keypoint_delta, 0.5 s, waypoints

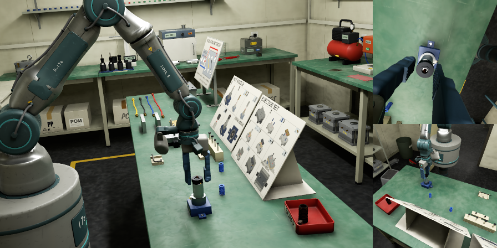R -26 568 1196, -2 100 0, -100 -2 -8, 44. Base. Camera 684, -2 30 95, 100 7 0

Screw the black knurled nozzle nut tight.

R511500485458500532552502469 B500500500
